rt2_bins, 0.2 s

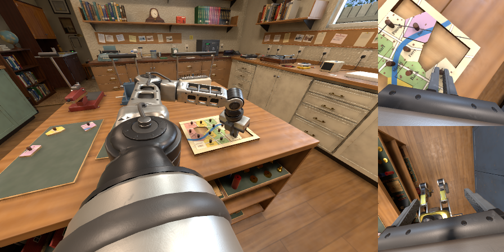R 306 -153 331, 0 0 -100, 0 -100 0, 110. L 408 459 39, 34 16 -93, 44 -90 0, 10. Base. Head 72 35. Camera 67 84 404, 25 78 -57, 95 -31 0

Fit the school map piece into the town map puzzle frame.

0 128 128 128 128 128 128 0 128 128 126 128 128 128 254 128 128 128 128 128
